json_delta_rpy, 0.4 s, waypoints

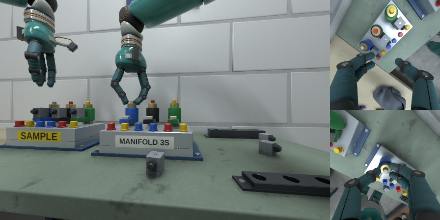R 503 144 136, 0 1 -100, 60 -80 -1, 17, tips 0 -18 145, 12 17 146, -12 17 147. L 463 397 193, 1 0 -100, -77 -63 0, 45, tips 0 31 145, 12 -31 147, -12 -31 146. Base. Head 6 0. Camera 183 9 106, 99 10 0, 10 -99 0

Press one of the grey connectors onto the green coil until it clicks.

{"right": {"position": {"x": 5.3, "y": -50.1, "z": 32.5}, "rotation": {"roll": 0.2, "pitch": -0.1, "yaw": 19.8}, "grip": 0.28, "thumb": {"thumb_x": 0.0, "thumb_y": -9.4, "thumb_z": -0.4}, "index": {"index_x": 0.0, "index_y": 9.9, "index_z": -0.1}, "middle": {"middle_x": 0.0, "middle_y": 10.0, "middle_z": -0.1}}, "left": {"position": {"x": -0.3, "y": -0.1, "z": 0.3}, "thumb": {"thumb_x": 0.0, "thumb_y": 0.6, "thumb_z": 0.1}, "index": {"index_x": 0.0, "index_y": -0.1, "index_z": -0.1}, "middle": {"middle_x": 0.0, "middle_y": 0.3, "middle_z": 0.2}}, "base": {"forward": 0.1, "left": 0.0, "turn_left": 0.0}, "head": {"pan": 0.0, "tilt": -0.1}}
